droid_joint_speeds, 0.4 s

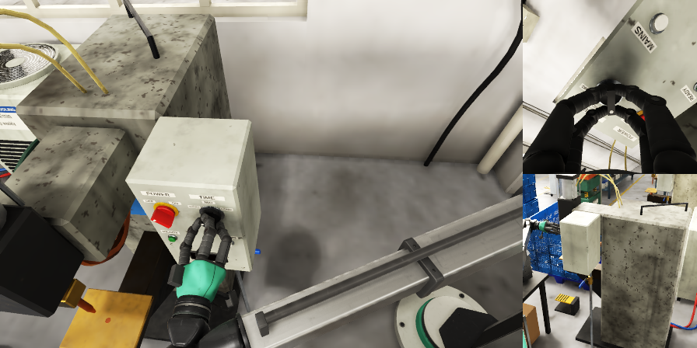R joints -73 242 280 -88 -114 -43, 529 798 1211, 76 -65 -3, 45 57 -69, 5, tips 18 -9 146, 18 12 146, -18 12 146, -18 -9 146. Torso joints 889. Camera 195 885 1733, 54 -36 -76, -61 -79 -6

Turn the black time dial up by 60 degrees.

[0.00, 0.001, -0.001, -0.01, 0.00, 1.19, 1.00, 0.000, 0.000, 0.000, 0.000, 0.000, 0.000, 0.000, 0.000, 0.000, 0.000, -0.003, 0.002, 0.000]
